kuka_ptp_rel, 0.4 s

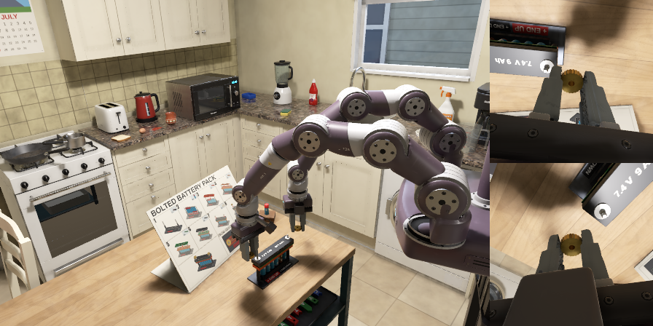R joints -24 45 31 73 0 31 -96, 465 -10 121, -1 -1 -100, 87 50 -1, 25. L joints 2 52 24 65 0 39 -25, 546 207 134, -1 0 -100, 39 92 0, 25. Torso joints 885. Base. Camera 117 982 831, 44 -80 -40, -89 -46 -5

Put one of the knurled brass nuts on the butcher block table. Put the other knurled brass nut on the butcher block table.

R: PTP_REL {A1 2.45, A2 5.15, A3 3.50, A4 -0.82, A5 -0.61, A6 -7.97, A7 30.17}
R: GRIP(19.7)
L: PTP_REL {A1 2.27, A2 3.83, A3 -1.00, A4 -3.28, A5 0.25, A6 0.51, A7 -36.04}
L: GRIP(19.5)
